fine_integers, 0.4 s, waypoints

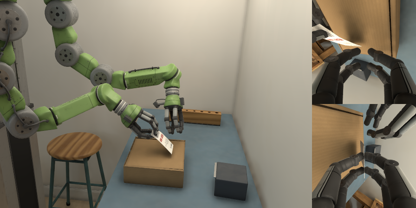R 506 27 164, 82 1 -58, 58 1 82, 0, tips 18 -5 145, 18 6 146, -18 6 146, -18 -5 145. L 586 102 146, 15 -55 -82, 29 82 -50, 14, tips 19 15 147, 18 -15 147, -18 -15 147, -18 15 147. Base. Camera 640 -1012 670, -12 93 -35, 99 13 3
50649,2744,16414,16339,16571,8580,0,1833,-510,14547,1842,649,14590,-1842,596,14590,-1842,-537,14512,58613,10222,14598,3515,27703,-8104,1394,1868,1489,14660,1842,-1505,14695,-1843,-1472,14674,-1842,1516,14669,0,0,0

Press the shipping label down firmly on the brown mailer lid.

49789,2651,13074,16365,16549,8561,0,1831,242,14123,1842,-626,14031,-1842,-904,13796,-1842,772,13830,58500,8821,14112,3539,27659,-8027,1412,1867,1570,14658,1842,-1485,14650,-1842,-1493,14683,-1842,1608,14627,-33,-5,0
